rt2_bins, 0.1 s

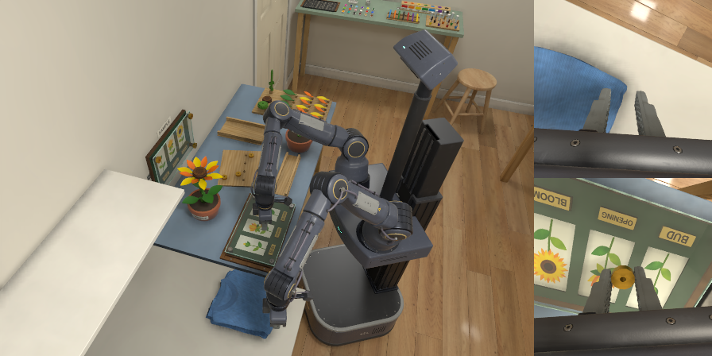R 472 -10 84, 0 0 -100, 15 99 0, 26. L 522 398 130, 0 0 -100, 21 98 0, 28. Base. Camera 697 913 1335, -17 -67 -72, -98 22 2

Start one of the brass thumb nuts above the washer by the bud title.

0 128 146 128 129 128 147 255 128 128 128 128 128 128 190 128 128 128
